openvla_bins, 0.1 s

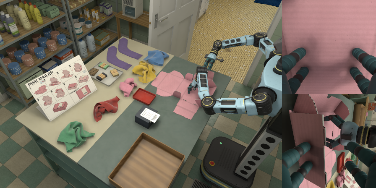R 507 -190 1695, -45 88 -14, -25 -28 -93, 58, tips 19 -38 131, 19 37 131, -19 37 131, -19 -38 131. L 420 -7 1682, -1 69 73, -85 -38 35, 73, tips 19 45 131, 19 -45 131, -19 -44 131, -19 45 131. Base. Camera 1233, 1 -69 -73

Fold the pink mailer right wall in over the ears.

127 126 125 130 129 127 130 128 128 128 128 128 128 128 128 128 128 128 128 128 128 128 128 128 128 171 128 128 128 128 128 128 128 128 128 128 128 128 128 128 128
